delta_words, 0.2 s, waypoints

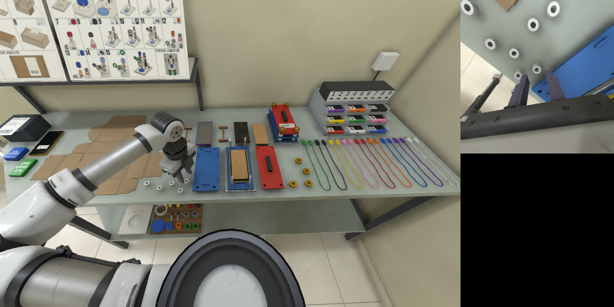R -161 519 335, 0 100 -1, 48 1 88, 32. Base. Head 0 50. Camera 573, 0 77 64, 100 0 0

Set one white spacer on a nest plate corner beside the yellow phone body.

R down 5 tipaway 0 E501500
